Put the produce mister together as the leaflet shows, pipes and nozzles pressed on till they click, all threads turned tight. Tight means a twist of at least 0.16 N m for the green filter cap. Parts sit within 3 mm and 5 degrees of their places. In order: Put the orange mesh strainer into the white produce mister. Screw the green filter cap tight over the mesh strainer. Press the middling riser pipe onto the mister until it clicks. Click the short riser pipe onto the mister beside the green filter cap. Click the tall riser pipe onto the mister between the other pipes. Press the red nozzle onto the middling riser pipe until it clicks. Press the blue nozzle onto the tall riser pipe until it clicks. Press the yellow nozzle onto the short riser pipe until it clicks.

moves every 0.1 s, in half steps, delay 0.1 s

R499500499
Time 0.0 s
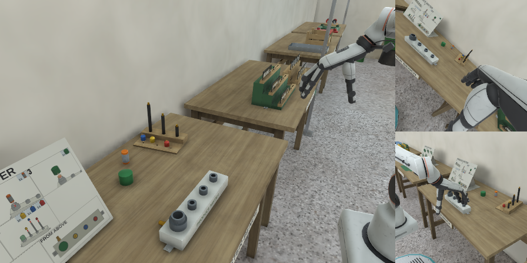C529 R621595492501600500405501532136t521485675i530648677m506649678r482650673l460647646e635521386

hold
Ri501500500m501500500r500485502l500497502
Ri503500500m502500500r501441491l502469509
Ri503500500m503500500r502417458l509424494
Rr503431425l510415454
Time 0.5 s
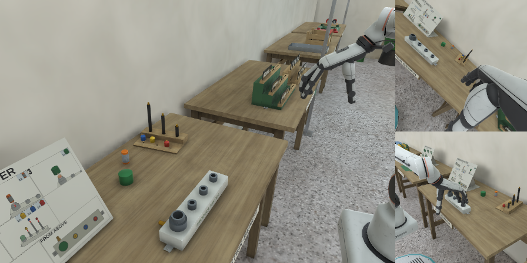C529 R621595492501600500405501532136t521485675i532648677m507649678r483606670l462625654e635521386

Rr502470436l506447436
Rl501486452
Rr501500492l500501482
Rr501500497l501500495
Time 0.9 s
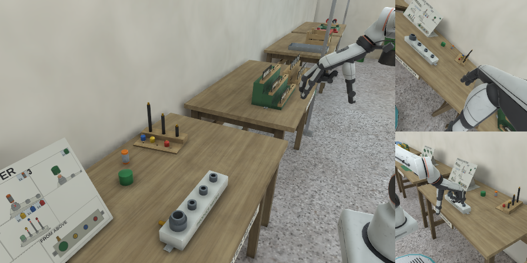C529 R621595492501600500405501532136t521484675i533648677m509649678r485557596l469554591e635521386

Rl501500497 B500497502
Rl501500497 B501488507
Rl501501498 B502475514
R501500504 B503462521
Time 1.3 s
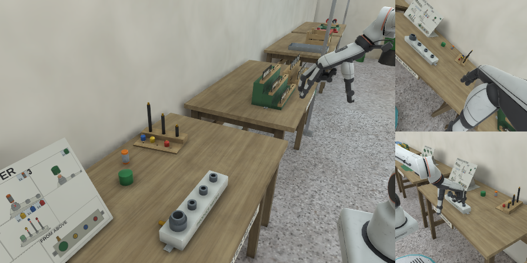C529 R620595493501600500405500531136t521484675i533648677m509649678r486557594l470554587e635521388

Rl500501499 B504452527
Rl500501499 B505445531
Rl500501499 B506440534
B507437536
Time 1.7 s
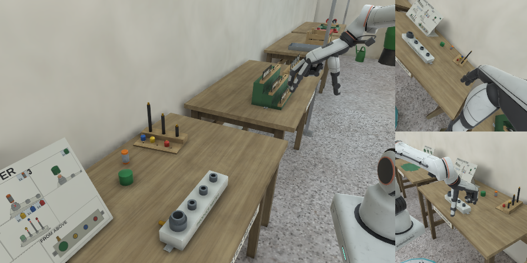C529 R615595513500600500403500522136t521484675i533648677m509649678r486557594l470555585e639521406

B507436537
B506439535
B505443532
B504451528
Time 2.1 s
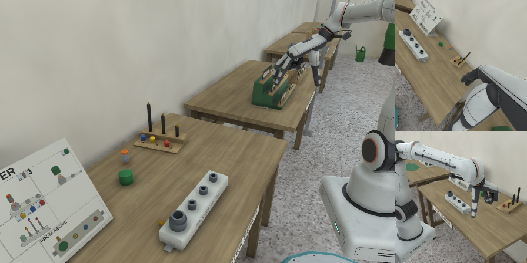C529 R605595536501600500401501512136t521484675i533648677m509649678r486557594l470556585e640521432

B504460523
B503471517
B501483510
hold
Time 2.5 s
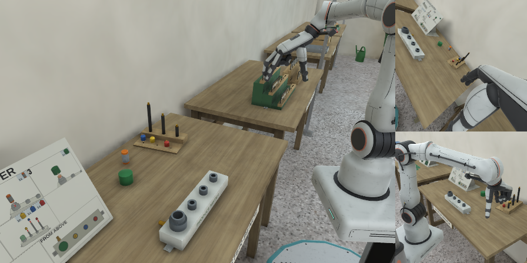C529 R598595549501600500400501505136t521484675i533648677m509649678r486557594l470556585e640521449

Ri501500500
hold
hold
hold
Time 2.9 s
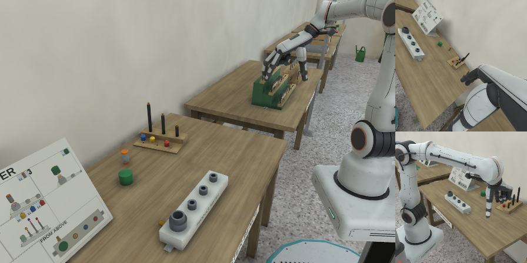C529 R598595548501600500400501505136t521484675i534648677m509649678r486557594l470556585e640521450

hold
hold
R492498482t500504501i500493501m500496500
R483500463t500510501i500487501m500490500
R470504441t500511501i500486500m500488500
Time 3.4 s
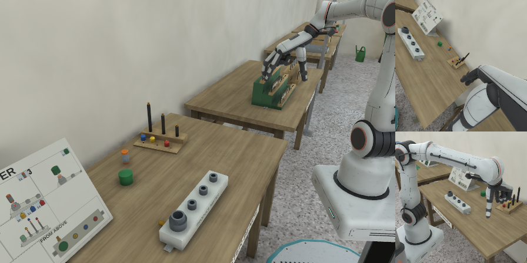C529 R598595548501600500400501505136t521484675i534648677m509649678r486557594l470556585e640520449

R459510426t500513500i500489500m500488500
R449516416t500512500i500489500m500488500
R442520413t500512500i500487500m500488500
R438522414t500513500i500488500m500488500
